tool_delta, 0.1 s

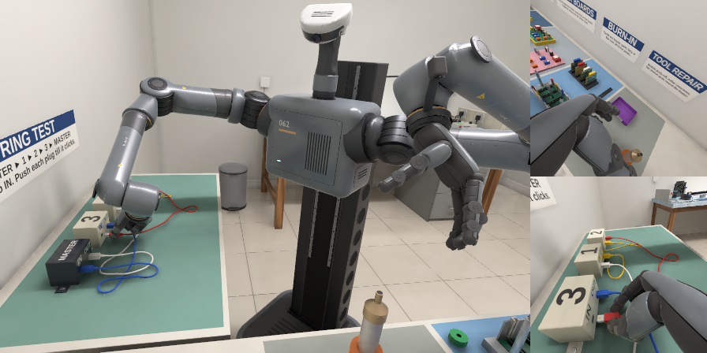R -378 473 741, -63 78 -2, 17 16 97, 1, tips 17 33 124, 24 57 125, 6 44 68, -13 42 60. L 229 185 379, -60 62 -51, -80 -40 45, 96, tips 17 13 122, 29 -106 123, 6 -107 125, -18 -107 121. Base. Camera 506, 2 36 93, 100 -5 0

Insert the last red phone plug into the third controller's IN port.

R505498503499499503499t502506499i499494498m500500500r500500500 L500500500 B500500500
